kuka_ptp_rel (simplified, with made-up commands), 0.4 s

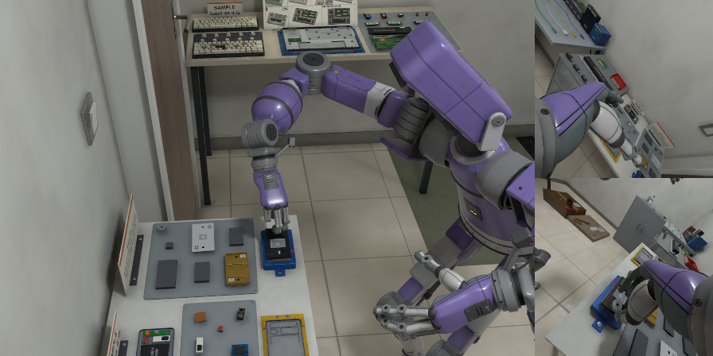R joints 148 71 -117 108 -58 56 133, 474 -237 70, 0 0 -100, 30 95 0, 35, tips 12 22 124, 24 71 125, 6 72 125, -10 40 61. L joints 92 50 -3 104 84 -88 88, 547 233 342, 18 -93 -31, -91 -28 31, 96, tips 15 12 123, 21 -106 124, 4 -106 125, -13 -107 122. Torso joints 311. Base. Camera 1032 613 1029, -41 -66 -63, -85 53 -1

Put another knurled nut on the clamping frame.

R: PTP_REL {A1 -7.31, A2 -11.44, A3 6.48, A4 -15.67, A5 11.20, A6 22.97, A7 -36.85}
R: GRIP(35.8)
R: SET_ring({ring_x 0.0, ring_y 0.1, ring_z 2.9})
